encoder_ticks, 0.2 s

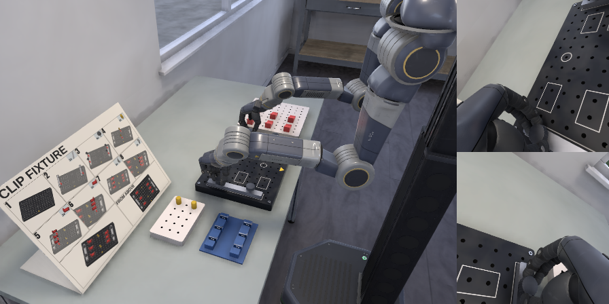R joints -12 13 -21 86 -25 -76 54, 486 -66 33, -1 0 -100, 94 -33 -1, 16, tips 13 31 124, 24 63 125, 6 62 124, -11 42 56, -22 41 51. L joints 19 13 -1 85 31 -77 -57, 490 236 33, 0 1 -100, -79 62 0, 17, tips 18 -30 124, 23 -63 125, 6 -60 124, -10 -43 56, -22 -42 51. Torso joints 725. Base. Camera 196 962 709, 28 -76 -59, -94 -35 1
1912,2196,1806,3029,1769,1182,2666,16,13,31,124,24,63,125,6,62,124,-11,42,56,-22,41,51,2262,2201,2035,3012,2398,1172,1397,17,18,-30,124,23,-63,125,6,-60,124,-10,-43,56,-22,-42,51,725,0,0,2048

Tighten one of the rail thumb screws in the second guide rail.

1840,2268,1815,2944,1714,1039,2914,2,21,60,112,21,47,119,6,51,119,-11,43,56,-22,41,51,2291,2289,2019,2906,2466,1048,1184,2,16,-59,112,21,-47,119,6,-50,119,-10,-44,56,-21,-41,51,725,0,0,2048
